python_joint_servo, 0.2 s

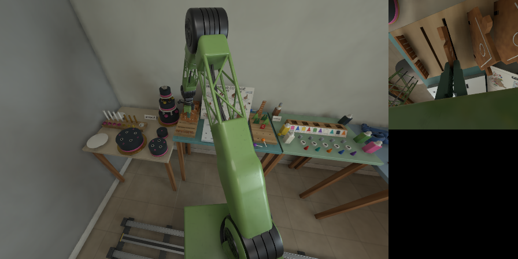R joints -13 45 104 0 31 -61, 839 178 941, 1 0 -100, 96 -27 1, 5. Torso joints 710. Base. Camera 21 189 1632, 70 -5 -71, -7 -100 0
arm.servo_j([-0.225, 0.777, 1.812, -0.006, 0.548, -1.066])
arm.gripper.move(0.005)
torso.move(0.710)
base.move(0.000, 0.000, 0.000)

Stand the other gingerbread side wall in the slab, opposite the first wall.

arm.servo_j([-0.202, 0.757, 1.840, -0.004, 0.544, -0.952])
arm.gripper.move(0.000)
